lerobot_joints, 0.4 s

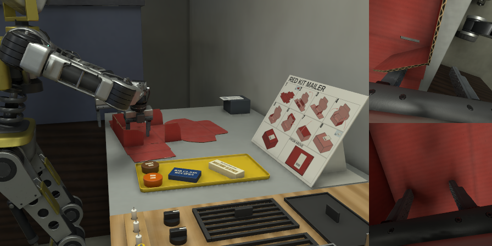R joints 62 10 -86 81 68 -74 -22, 419 54 17, -1 21 -98, 100 5 0, 71. L joints 47 61 -75 123 61 -81 -26, 323 234 26, 0 0 -100, -100 -5 0, 78. Torso joints 418. Base. Camera 178 -1295 465, 30 91 -28, 95 -32 -1
{"right_j1.pos": 62.3, "right_j2.pos": 10.1, "right_j3.pos": -86.0, "right_j4.pos": 80.9, "right_j5.pos": 67.9, "right_j6.pos": -73.5, "right_j7.pos": -22.4, "right_grip.pos": 64, "left_j1.pos": 47.2, "left_j2.pos": 61.1, "left_j3.pos": -75.1, "left_j4.pos": 122.6, "left_j5.pos": 60.7, "left_j6.pos": -81.5, "left_j7.pos": -26.2, "left_grip.pos": 71, "t1.pos": 418.0, "forward.pos": 0.0, "left.pos": 0.0, "turn_left.pos": 0.0}

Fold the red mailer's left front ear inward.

{"right_j1.pos": 61.6, "right_j2.pos": 9.9, "right_j3.pos": -86.5, "right_j4.pos": 79.9, "right_j5.pos": 67.5, "right_j6.pos": -72.6, "right_j7.pos": -23.0, "right_grip.pos": 64, "left_j1.pos": 50.4, "left_j2.pos": 48.6, "left_j3.pos": -77.2, "left_j4.pos": 118.6, "left_j5.pos": 59.2, "left_j6.pos": -86.7, "left_j7.pos": -19.2, "left_grip.pos": 40, "t1.pos": 417.7, "forward.pos": 0.2, "left.pos": 0.1, "turn_left.pos": 0.0}
